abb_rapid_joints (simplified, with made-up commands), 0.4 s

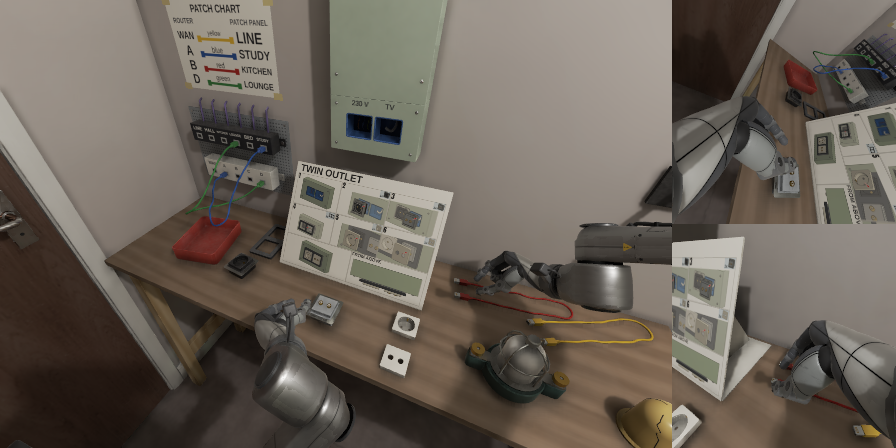R joints 94 53 -118 87 -144 0 -59, 702 -139 892, -1 58 -82, 99 9 5, 11, tips 15 31 134, 16 70 136, 7 47 80, -11 43 71. L joints -7 6 -33 132 -51 -89 144, 489 235 919, 92 -11 -37, 3 -94 34, 12, tips 15 -30 135, 16 -70 136, 7 -47 80, -11 -44 71. Torso joints 716. Base. Head 19 37. Camera 137 27 1429, 76 26 -60, 32 -95 0
T_ROB_R: MoveAbsJ [93.7,52.9,-118.4,87.0,-143.8,0.4,-59.4], v10, fine, tool0;
T_ROB_R: g_MoveTo 11.4;
T_ROB_R: Set_thumb [15.3,30.9,134.3];
T_ROB_R: Set_index [16.3,70.3,135.6];
T_ROB_R: Set_middle [7.0,46.8,79.8];
T_ROB_R: Set_ring [-11.0,43.3,71.4];
T_ROB_L: MoveAbsJ [-6.9,5.8,-33.5,131.8,-51.0,-88.8,143.6], v10, fine, tool0;
T_ROB_L: g_MoveTo 12.1;
T_ROB_L: Set_thumb [15.2,-30.4,134.6];
T_ROB_L: Set_index [16.3,-70.4,135.6];
T_ROB_L: Set_middle [7.2,-47.1,80.1];
T_ROB_L: Set_ring [-11.0,-43.7,71.2];
Set_torso [716.1];
Set_base [0.0,0.0,0.0];
Set_head [18.9,36.8];

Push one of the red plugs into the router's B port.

T_ROB_R: MoveAbsJ [89.2,47.7,-120.8,74.7,-145.8,-9.7,-57.2], v150, fine, tool0;
T_ROB_R: g_MoveTo 11.5;
T_ROB_R: Set_thumb [15.2,31.0,134.3];
T_ROB_R: Set_index [16.1,70.0,135.6];
T_ROB_R: Set_middle [6.7,46.8,79.4];
T_ROB_L: MoveAbsJ [-7.0,5.8,-33.5,131.9,-51.1,-88.8,143.7], v10, fine, tool0;
T_ROB_L: g_MoveTo 11.9;
T_ROB_L: Set_thumb [15.0,-29.9,134.4];
T_ROB_L: Set_index [16.2,-70.6,135.7];
T_ROB_L: Set_middle [7.1,-47.1,80.1];
T_ROB_L: Set_ring [-11.0,-43.7,71.3];
Set_base [-0.1,0.0,0.0];
